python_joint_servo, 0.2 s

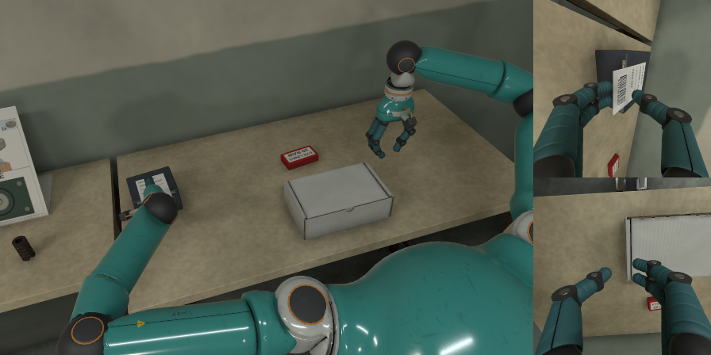R joints 141 67 -74 100 118 -103 -21, 470 -132 169, 0 3 -100, -1 100 3, 29, tips 0 -23 145, 12 22 147, -12 22 147. L joints 138 120 -106 124 -122 46 56, 571 445 93, 82 9 -57, 57 6 82, 27, tips 0 22 145, 12 -22 147, -12 -22 146. Torso joints 323. Base. Camera -298 365 837, 74 -18 -65, -28 -96 -6
right.servo_j([2.460, 1.165, -1.287, 1.749, 2.055, -1.799, -0.369])
right.gripper.move(0.029)
right.move_thumb(0.000, -0.023, 0.145)
right.move_index(0.012, 0.022, 0.147)
right.move_middle(-0.012, 0.022, 0.147)
left.servo_j([2.412, 2.096, -1.845, 2.165, -2.136, 0.802, 0.971])
left.gripper.move(0.027)
left.move_thumb(0.000, 0.022, 0.145)
left.move_index(0.012, -0.022, 0.147)
left.move_middle(-0.012, -0.022, 0.146)
torso.move(0.323)
base.move(0.000, 0.000, 0.000)

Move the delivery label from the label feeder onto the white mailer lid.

right.move_thumb(0.000, -0.024, 0.145)
right.move_index(0.012, 0.023, 0.147)
right.move_middle(-0.012, 0.023, 0.147)
left.servo_j([2.385, 2.044, -1.873, 2.143, -2.205, 0.770, 1.049])
left.gripper.move(0.018)
left.move_thumb(0.000, 0.017, 0.145)
left.move_index(0.012, -0.017, 0.147)
left.move_middle(-0.012, -0.017, 0.146)
